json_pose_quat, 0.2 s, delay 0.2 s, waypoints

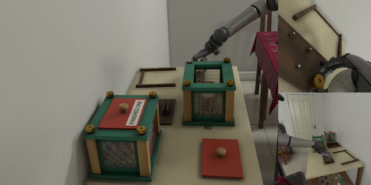R 458 -429 26, 0 -1 -100, 90 -43 0, 35, tips 12 15 104, 20 63 105, 6 63 105, -9 34 55. Base. Camera 826 1042 661, -3 -90 -44, -99 8 -9
{"arm": {"position": [0.458, -0.429, 0.026], "rotation": [0.003, 0.846, 0.534, -0.001], "gripper": 0.035, "thumb": [0.012, 0.015, 0.104], "index": [0.020, 0.063, 0.105], "middle": [0.006, 0.063, 0.105], "ring": [-0.009, 0.034, 0.055]}, "base": [0.000, 0.000, 0.000]}

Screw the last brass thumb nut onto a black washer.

{"arm": {"position": [0.458, -0.429, 0.023], "rotation": [0.002, 0.843, 0.537, -0.001], "ring": [-0.009, 0.034, 0.053]}}
